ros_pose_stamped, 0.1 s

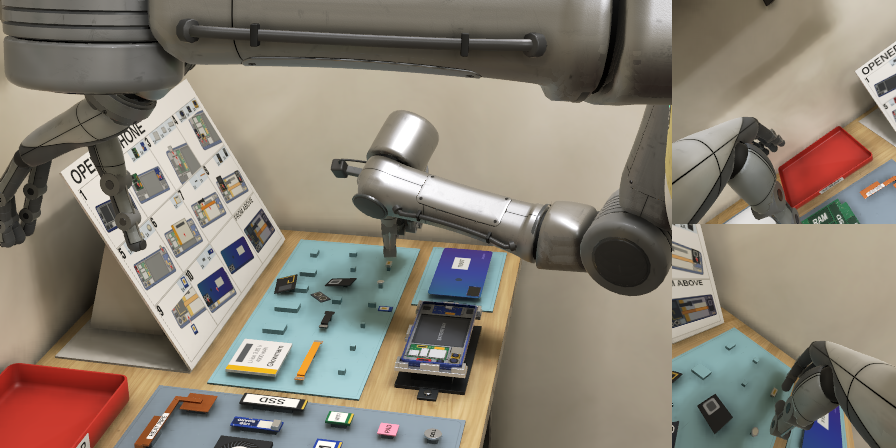R 477 -603 48, 7 -1 -100, 7 -100 1, 6, tips 17 35 122, 18 67 124, 7 47 80, -11 43 71. L 673 -26 310, 0 0 -100, -100 0 0, 104, tips 9 10 133, 25 -112 135, 6 -113 135, -11 -113 131. Base. Camera 195 876 736, 22 -89 -39, -97 -23 -2
right_pose: {position: {x: 0.4766, y: -0.6029, z: 0.0484}, orientation: {x: 0.999, y: 0.034, z: 0.037, w: 0.006}}
right_gripper: {position: 0.0058}
right_thumb: {thumb_x: 0.0171, thumb_y: 0.0347, thumb_z: 0.1222}
right_index: {index_x: 0.0182, index_y: 0.0670, index_z: 0.1239}
right_middle: {middle_x: 0.0070, middle_y: 0.0465, middle_z: 0.0797}
right_ring: {ring_x: -0.0107, ring_y: 0.0433, ring_z: 0.0712}
left_pose: {position: {x: 0.6734, y: -0.0264, z: 0.3097}, orientation: {x: -0.708, y: 0.707, z: 0.001, w: 0.000}}
left_gripper: {position: 0.1037}
left_thumb: {thumb_x: 0.0088, thumb_y: 0.0099, thumb_z: 0.1331}
left_index: {index_x: 0.0249, index_y: -0.1125, index_z: 0.1348}
left_middle: {middle_x: 0.0065, middle_y: -0.1126, middle_z: 0.1353}
left_ring: {ring_x: -0.0114, ring_y: -0.1132, ring_z: 0.1313}
base: {forward: 0.0000, left: 0.0000, turn_left: 0.000}

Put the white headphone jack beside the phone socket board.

right_pose: {position: {x: 0.4831, y: -0.6233, z: 0.0336}, orientation: {x: 0.999, y: -0.039, z: 0.032, w: 0.017}}
right_gripper: {position: 0.0057}
right_thumb: {thumb_x: 0.0169, thumb_y: 0.0345, thumb_z: 0.1222}
right_index: {index_x: 0.0181, index_y: 0.0665, index_z: 0.1239}
right_middle: {middle_x: 0.0069, middle_y: 0.0469, middle_z: 0.0791}
right_ring: {ring_x: -0.0107, ring_y: 0.0438, ring_z: 0.0715}
left_pose: {position: {x: 0.6735, y: -0.0263, z: 0.3095}, orientation: {x: -0.707, y: 0.707, z: 0.002, w: 0.000}}
base: {forward: 0.0001, left: 0.0000, turn_left: 0.000}
